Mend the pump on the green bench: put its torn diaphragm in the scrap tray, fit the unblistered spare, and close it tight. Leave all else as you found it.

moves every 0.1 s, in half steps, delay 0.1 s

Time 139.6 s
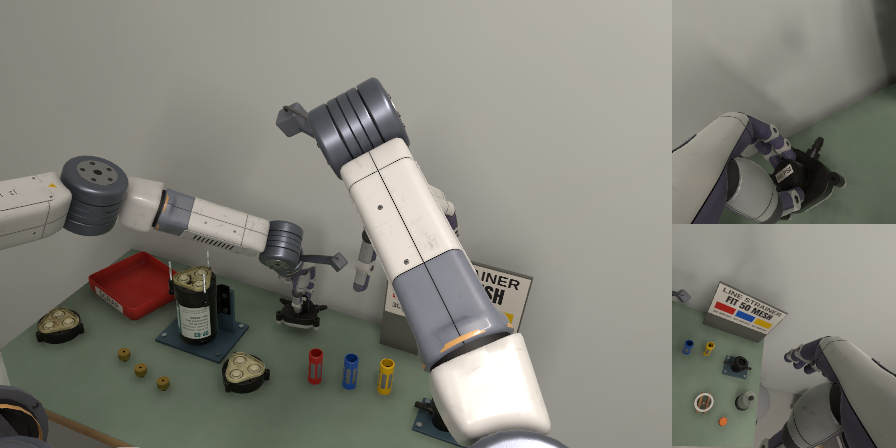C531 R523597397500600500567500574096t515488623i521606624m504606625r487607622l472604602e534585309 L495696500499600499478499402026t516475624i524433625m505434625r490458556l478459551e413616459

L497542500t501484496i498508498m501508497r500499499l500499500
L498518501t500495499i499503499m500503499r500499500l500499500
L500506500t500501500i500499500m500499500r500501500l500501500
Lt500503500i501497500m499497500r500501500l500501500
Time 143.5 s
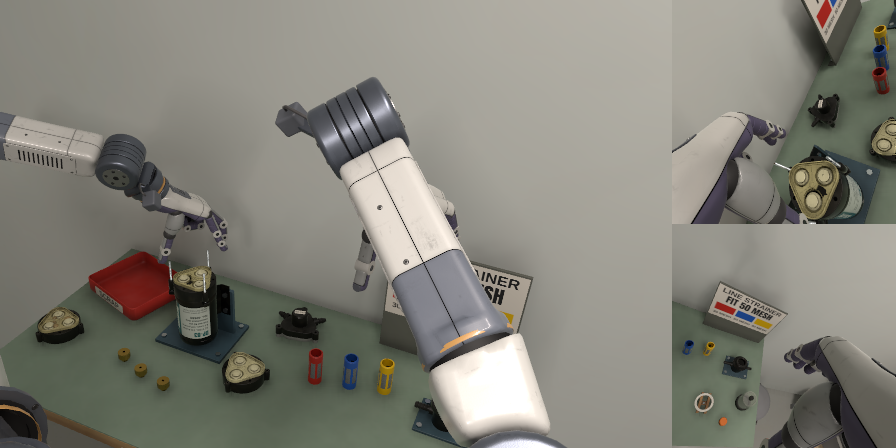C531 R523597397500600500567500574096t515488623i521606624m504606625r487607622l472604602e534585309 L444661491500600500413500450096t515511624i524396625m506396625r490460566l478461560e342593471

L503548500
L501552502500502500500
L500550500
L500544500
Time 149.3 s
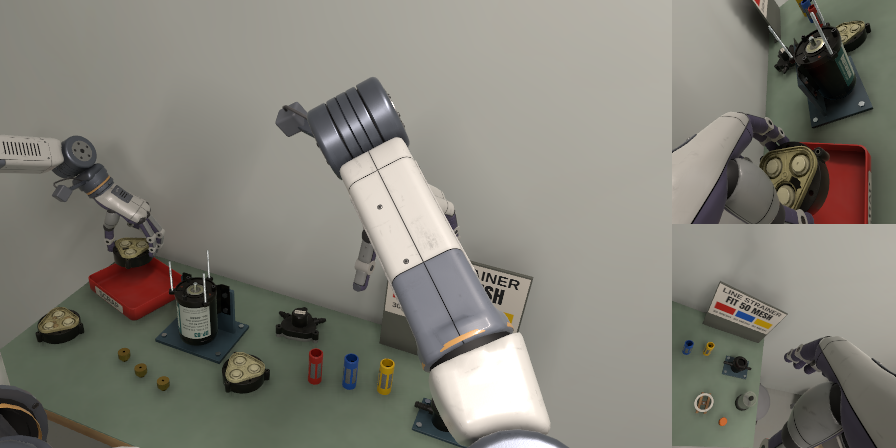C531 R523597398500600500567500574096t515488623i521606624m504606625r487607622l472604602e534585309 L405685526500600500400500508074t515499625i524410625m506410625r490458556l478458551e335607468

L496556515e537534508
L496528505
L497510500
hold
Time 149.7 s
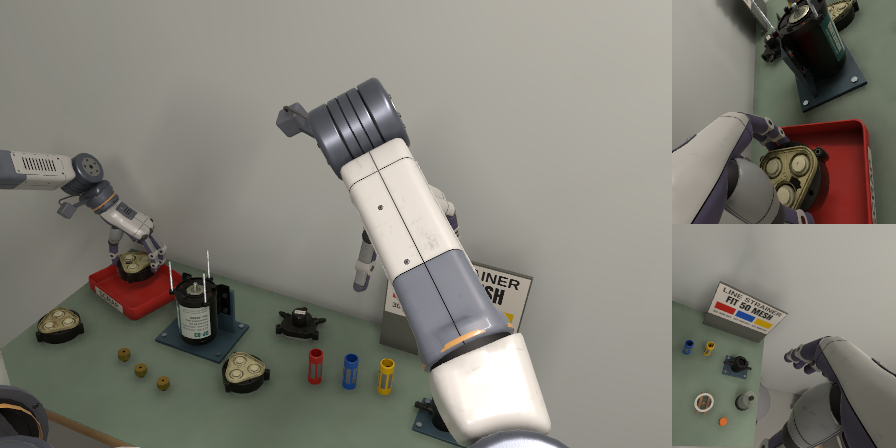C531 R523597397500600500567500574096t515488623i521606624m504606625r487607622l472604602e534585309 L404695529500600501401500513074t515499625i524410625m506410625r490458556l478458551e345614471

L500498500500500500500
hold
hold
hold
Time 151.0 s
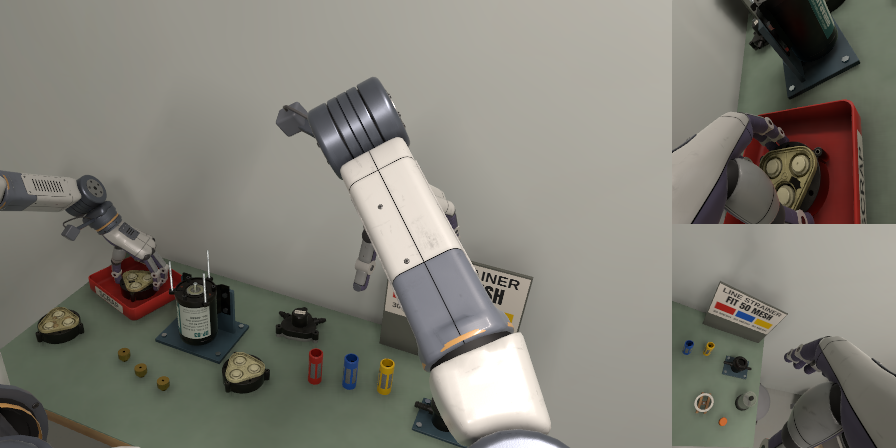C531 R523597397500600500567500574096t515488623i521606624m504606625r487607622l472604602e534585309 L404708529501600501401500513075t515500624i524410625m506410625r490458556l478458551e350623470

Lt500504500i500495500m500495500
Lt500509499i500491500m500489500r500500503l501502504
Lt500505500i500494501m500491500r500501504l500501503
Li500495500m500495500r500502507l501502506
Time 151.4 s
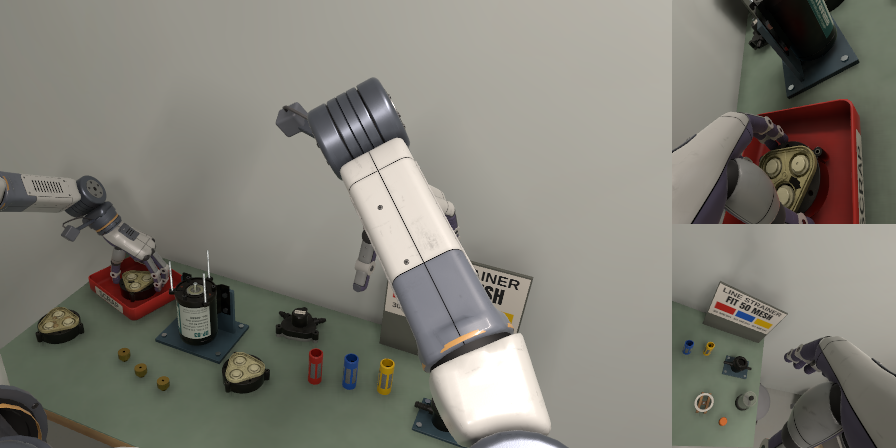C531 R523597397500600500567500574096t515488623i521606624m504606625r487607622l472604602e534585309 L404708529500600501401500513087t515506624i524404625m506403625r490458557l478459552e350623470

Lr500500504l500500503
Lr500500504l500500503
Ll501501502
Lr500500502l501501503
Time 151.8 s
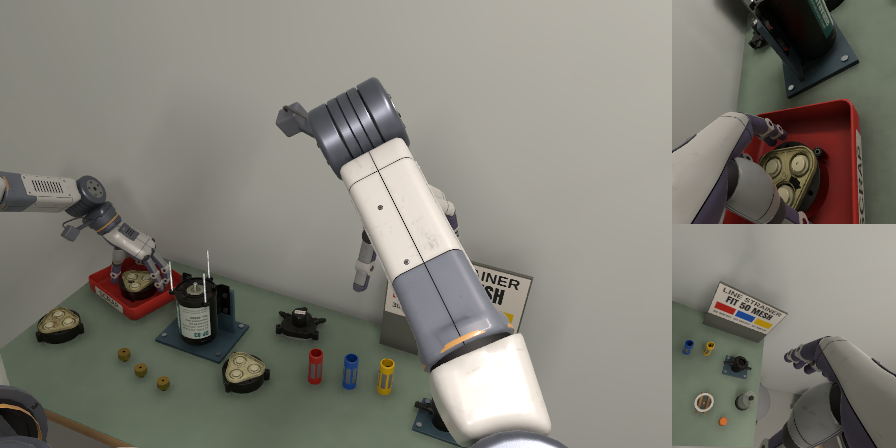C531 R523597397500600500567500574096t515488623i521606624m504606625r487607622l472604602e534585309 L404708529500600501401500513095t515508624i524399625m506398625r490459564l478460557e350623470

Lr500500502l501500501
Lr500501501l500500501
Lr500501501
hold
L500490500
L500474500
L500446497t500503499i500497499m500498500
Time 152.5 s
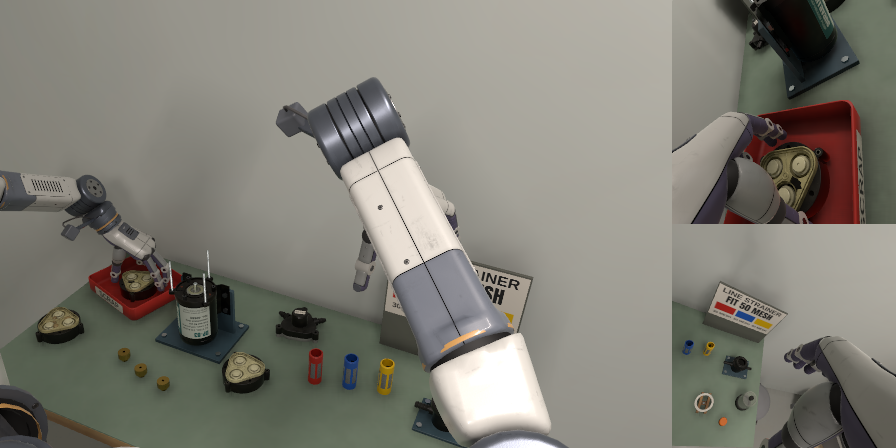C531 R523597397500600500567500574096t515488623i521606624m504606625r487607622l472604602e534585309 L404707529500600501401500513095t515508624i524399625m506398625r490460566l478461560e350623470

L503418488500502500500
L507396473500506500500i500498500m500498500
L515386452500510500500
L520382439500512500500e438438486
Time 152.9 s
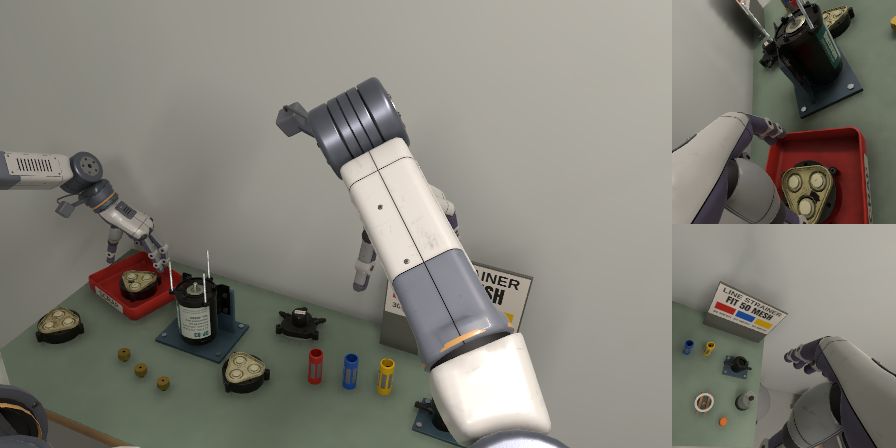C531 R523597397500600500567500574096t515488623i521606624m504606625r487607622l472604602e534585309 L405690525500600501401500515096t515511623i524395625m506396625r490460566l478461560e341615469

L523384432498514501500e451444486
L529388427497514500500
L537394424497514500500
L548406416498514501500
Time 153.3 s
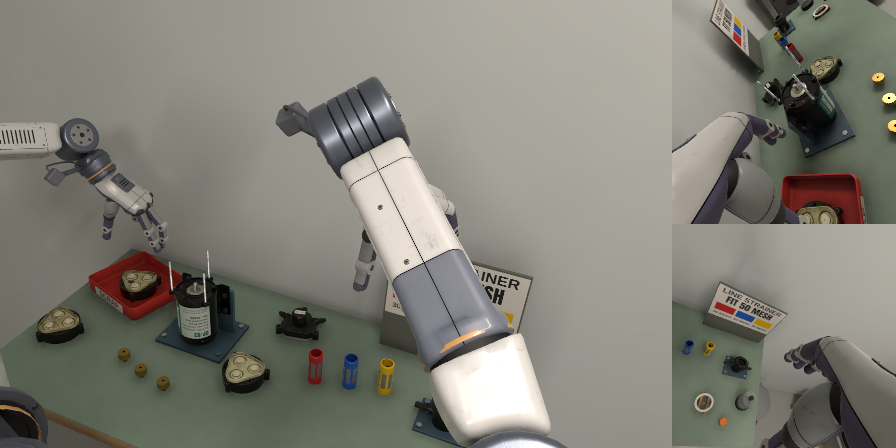C531 R523596397500600500567500574096t515488623i521606624m504606625r487607622l472604602e534585309 L410668512500600501403500524096t515511623i524396625m506396625r490460566l478461560e330604466

L559418411498514501500
L573434406498514501500
L583452403499514498500e528484512
L592470402499514498500e540482518
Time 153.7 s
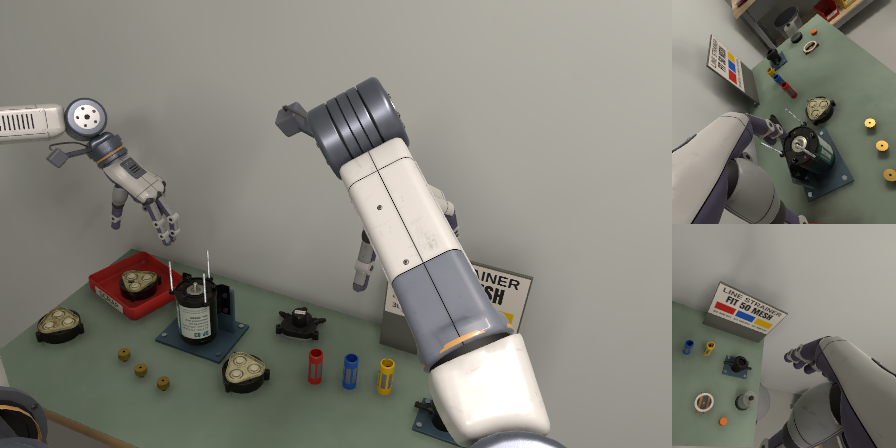C531 R523597397500600500567500574096t515488623i521606624m504606625r487607622l472604602e534585309 L422652494500600501406499533096t515511623i524396625m506396625r490460566l478461560e329600466

L593484403499514498500
L597494406498514501500
L599500404498514501500
L601514408500514500500e589496525
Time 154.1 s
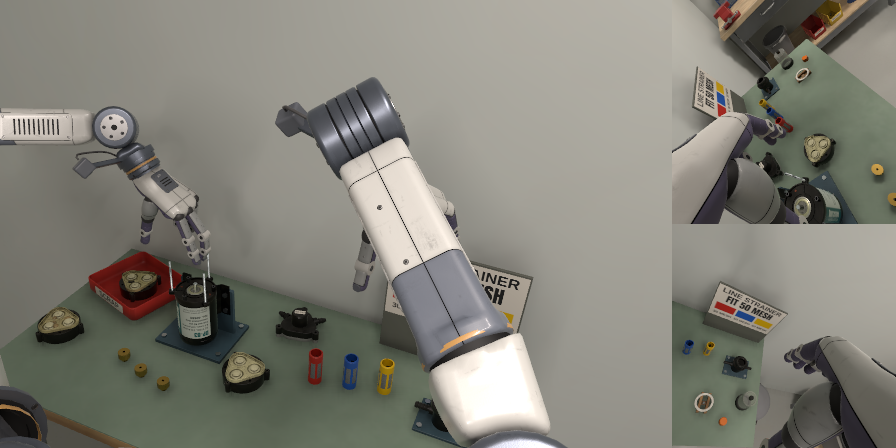C531 R523597397500600500567500574096t515488623i521606624m504606625r487607622l472604602e534585309 L441649475500600501409499542096t515511623i524396625m506396625r490460566l478461560e339598470

L600532416499514498500e591500521
L594558432499514498500
L584586456499512498500
L566610485500512500500
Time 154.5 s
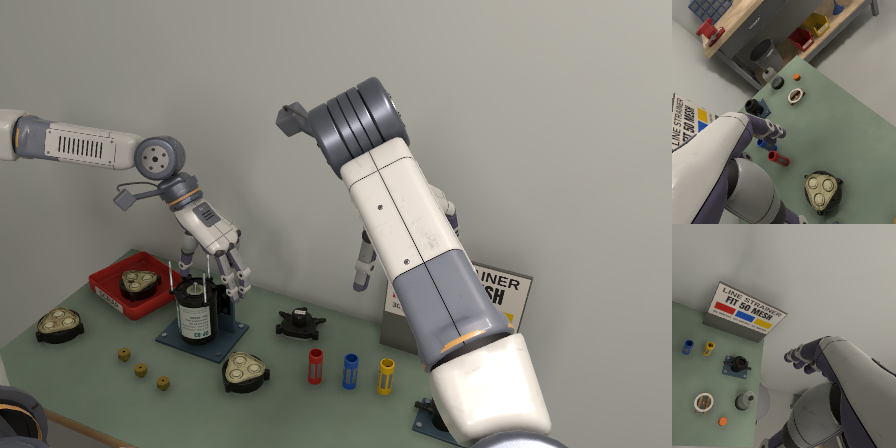C531 R523597397500600500567500574096t515488623i521606624m504606625r487607622l472604602e534585309 L460657460500600500414500551096t515511623i524396625m506396625r490460566l478461560e357598474

L544622510500514500500e565564498
L527626527499514498500e550564494
L515616534500512497500
L509596530502510499500
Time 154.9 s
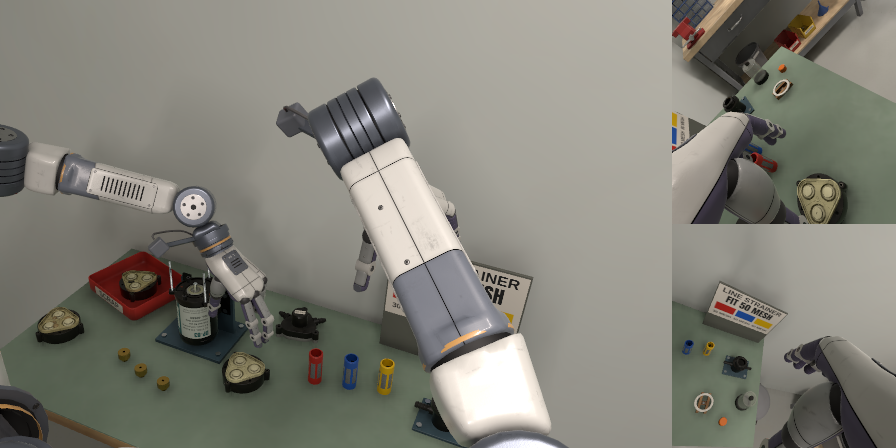C531 R523597397500600500567500574096t515488623i521606624m504606625r487607622l472604602e534585309 L468681462500600499419500558096t515511623i524396625m506396625r490460566l478461560e371610474

L506572523
L503542515500504500500
L500520507
hold
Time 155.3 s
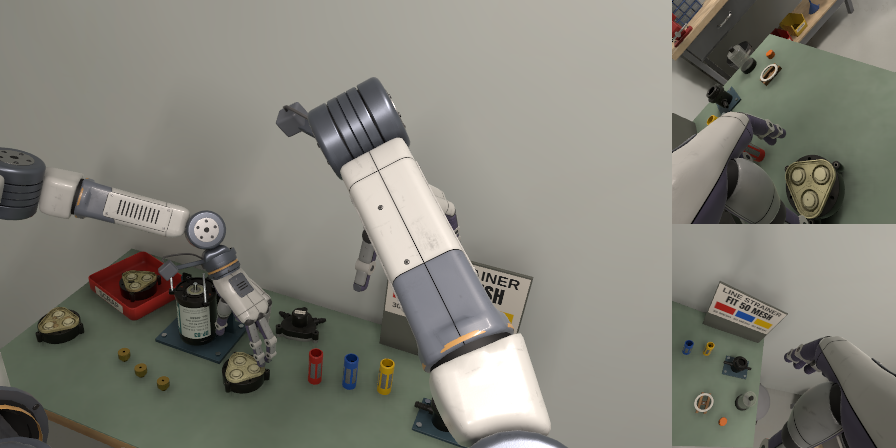C531 R523597397500600500567500574096t515488623i521606624m504606625r487607622l472604602e534585309 L469694466499600500421500562096t515511623i524396625m506396625r490460566l478461560e376619472

hold
hold
L503516498
L506534495
L506552495
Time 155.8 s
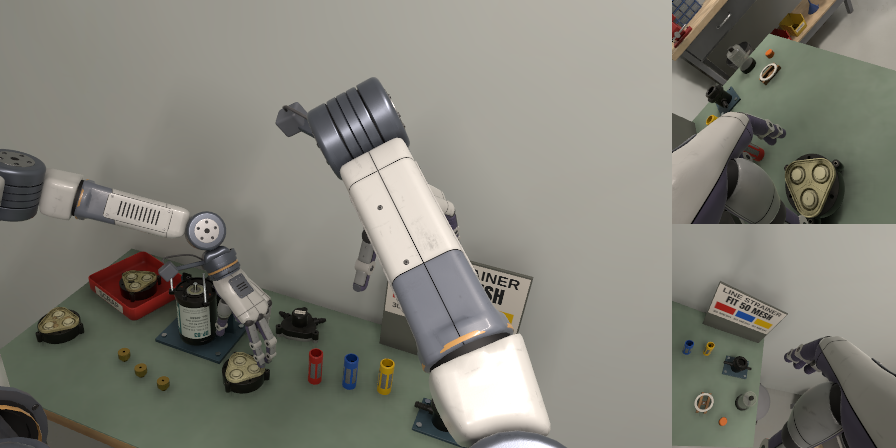C531 R523597397500600500567500574096t515488623i521606624m504606625r487607622l472604602e534585309 L469694466500600500421500562096t515511623i524396625m506396625r490460566l478461560e377620472

L502554499502500499500e513526491
L500554500e510524490
L497550500e507526490
L488552497e504524492
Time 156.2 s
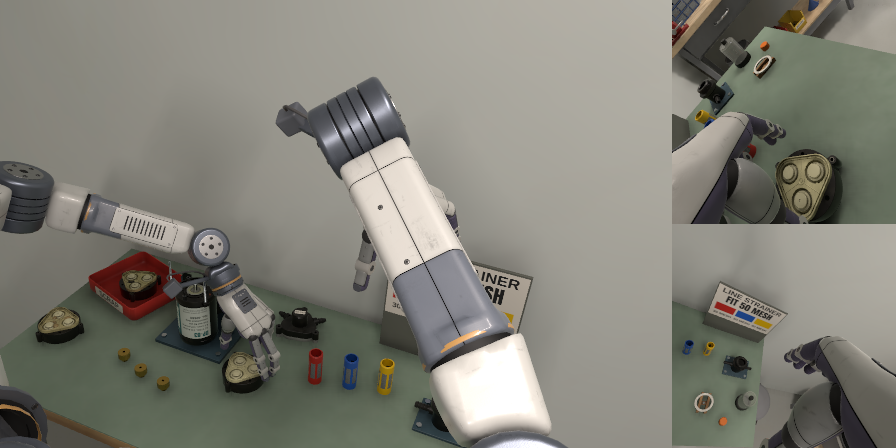C531 R523596397500600500567500574096t515488623i521606624m504606625r487607622l472604602e534584309 L472702466501600501421501562096t515511623i524396625m506396625r490460566l478461560e380624470

hold
L498500511499500498500
hold
L494494516500498500500
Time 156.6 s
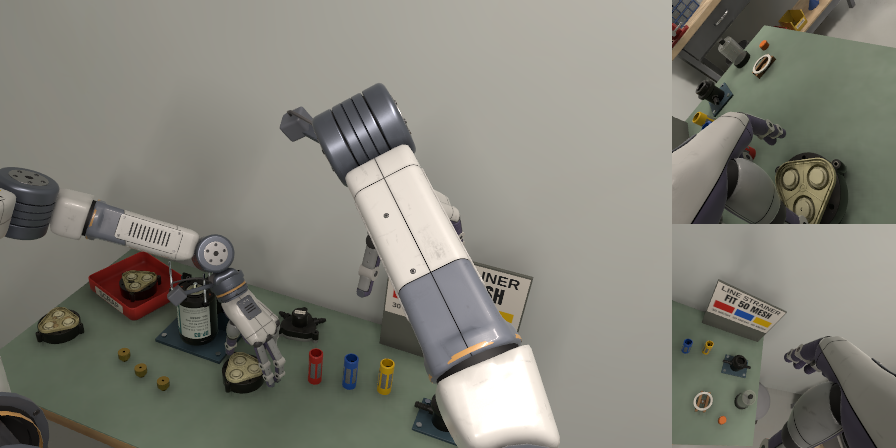C531 R524597396500600500567500574096t515488623i521606624m504606625r487607622l472604602e534585309 L474704464503600501422501562096t515511623i524396625m506396625r490460566l478461560e381626469

hold
hold
L495486504
L495470504498498504500
